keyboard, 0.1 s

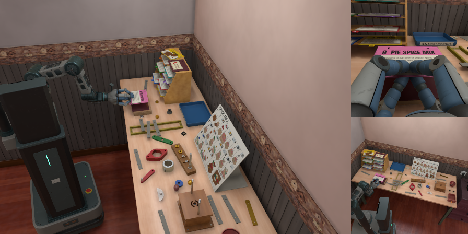R -291 1095 1641, 98 10 15, 4 68 -73, 7, tips 0 -13 156, 13 0 156, 0 13 156, -13 0 156. Base. Camera 1184, 1 61 79, 100 -1 0

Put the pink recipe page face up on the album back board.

> d1 x7 middle 0 1 0
